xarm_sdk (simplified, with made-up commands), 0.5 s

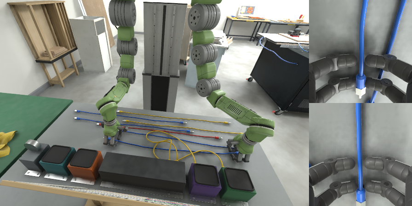R 424 -205 -2, 0 0 -100, 99 -11 0, 10, tips 18 -14 131, 18 12 131, -18 13 130, -18 -12 130. L 414 440 0, -16 -3 -99, -97 -16 16, 9, tips 19 13 131, 18 -12 131, -18 -14 131, -18 14 131. Base. Camera 899 58 662, -79 -8 -61, -12 99 3
right.set_servo_cartesian([423.6, -205.0, -1.7, 180.0, 0.1, 83.7])
right.set_gripper_position(69)
right.move_thumb(18.3, -13.9, 130.7)
right.move_index(18.4, 12.3, 130.6)
right.move_middle(-18.4, 12.9, 130.5)
right.move_ring(-18.4, -12.4, 130.4)
left.set_servo_cartesian([414.2, 440.4, 0.0, 170.7, 0.0, -80.4])
left.set_gripper_position(62)
left.move_thumb(18.7, 12.8, 130.6)
left.move_index(18.4, -12.4, 130.5)
left.move_middle(-18.4, -13.8, 130.8)
left.move_ring(-18.4, 14.2, 131.0)
base.move(0.0, 0.0, 0.0)

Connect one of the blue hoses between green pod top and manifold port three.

right.set_servo_cartesian([423.7, -204.9, -1.4, 179.9, 0.2, 83.7])
right.set_gripper_position(0)
right.move_thumb(18.3, -6.0, 130.1)
right.move_index(18.4, 2.8, 130.1)
right.move_middle(-18.4, 4.0, 130.2)
right.move_ring(-18.4, -3.7, 130.1)
left.set_servo_cartesian([413.5, 440.2, -0.9, 170.7, 0.0, -80.4])
left.set_gripper_position(0)
left.move_thumb(18.7, 6.5, 130.2)
left.move_index(18.4, -2.9, 130.0)
left.move_middle(-18.4, -15.2, 130.5)
left.move_ring(-18.4, 15.4, 130.8)
base.move(0.1, 0.0, 0.0)
